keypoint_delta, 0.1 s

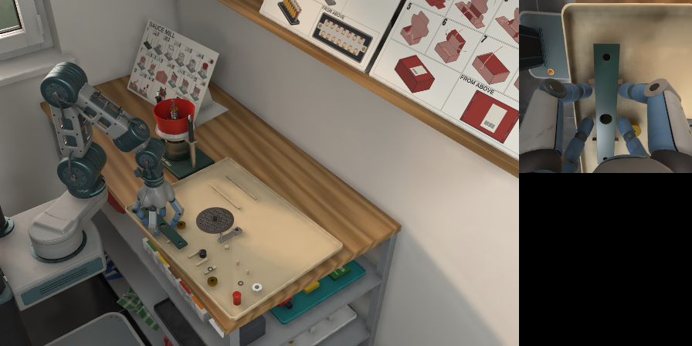R -299 1239 1297, -1 100 0, 100 1 -8, 62, tips 0 -40 157, 41 0 158, 0 40 158, -41 0 158. Base. Camera 1263, 0 63 78, 100 -1 0

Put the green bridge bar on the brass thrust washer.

R500500500511500499489500501t500505500i494500500m500494500r506500500 B500500500
